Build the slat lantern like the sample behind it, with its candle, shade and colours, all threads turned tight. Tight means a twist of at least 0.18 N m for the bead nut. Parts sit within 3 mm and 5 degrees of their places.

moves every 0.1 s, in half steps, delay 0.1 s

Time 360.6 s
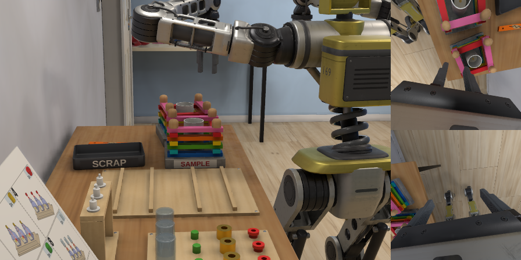C516 R587571694500600500598500519110e658526689 L509573660500600500408500539036e468531601

L500500500
hold
hold
hold
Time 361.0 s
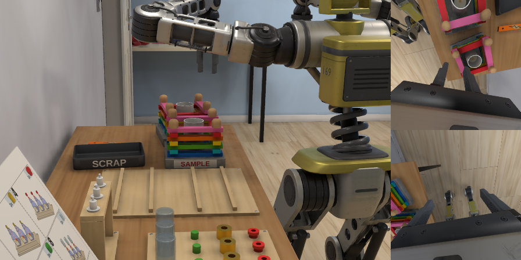C516 R587571694500600500598500519110e658526689 L509573660500600500408500539036e468531601

hold
hold
hold
hold
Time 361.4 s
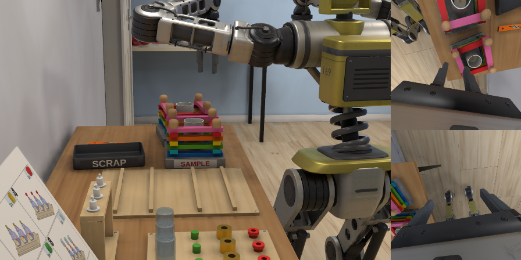C516 R587571694500600500598500519110e658526689 L509573660500600500408500539036e468531601

done
